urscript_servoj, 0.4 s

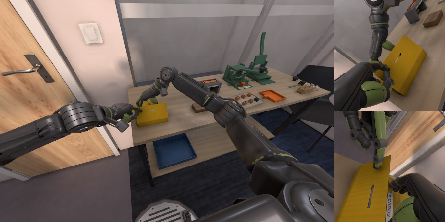R joints 72 24 -57 76 84 -76 -29, 562 -54 836, 1 0 -100, 30 95 0, 85, tips 15 0 126, 21 101 126, 4 99 125, -13 101 121, -27 99 105. L joints 79 41 -74 125 51 -67 51, 458 37 874, 19 -13 -97, -79 56 -23, 0, tips 33 -78 94, 28 -110 121, 6 -40 64, -10 -38 58, -22 -37 55. Torso joints 268. Base. Camera 101 -22 1242, 71 -20 -68, -27 -96 0
servoj([1.2484, 0.4231, -0.9886, 1.3221, 1.4685, -1.3339, -0.5121]) # right
rq_move(28) # right
set_thumb([0.015, 0.000, 0.126]) # right
set_index([0.021, 0.101, 0.126]) # right
set_middle([0.004, 0.099, 0.125]) # right
set_ring([-0.013, 0.101, 0.121]) # right
set_little([-0.027, 0.099, 0.105]) # right
servoj([1.3814, 0.7220, -1.2989, 2.1782, 0.8815, -1.1744, 0.8863]) # left
rq_move(255) # left
set_thumb([0.033, -0.078, 0.094]) # left
set_index([0.028, -0.110, 0.121]) # left
set_middle([0.006, -0.040, 0.064]) # left
set_ring([-0.010, -0.038, 0.058]) # left
set_little([-0.022, -0.037, 0.055]) # left
set_torso([0.268])
set_base([0.000, 0.000, 0.0000])

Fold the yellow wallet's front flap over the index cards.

servoj([1.2731, 0.4203, -0.9747, 1.3095, 1.4823, -1.3572, -0.5117]) # right
rq_move(13) # right
set_thumb([0.015, -0.006, 0.125]) # right
set_little([-0.028, 0.100, 0.104]) # right
servoj([1.3729, 0.7156, -1.3294, 2.1318, 0.8609, -1.1305, 0.8700]) # left
rq_move(254) # left
set_index([0.028, -0.110, 0.122]) # left
set_base([0.000, 0.000, -0.0001])
